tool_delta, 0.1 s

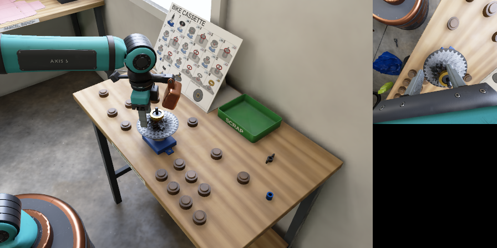R -125 649 721, 0 100 0, 8 0 100, 56. Base. Camera 789, 0 69 73, 100 0 0

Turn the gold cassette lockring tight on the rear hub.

R473520501499500500501 B500500500
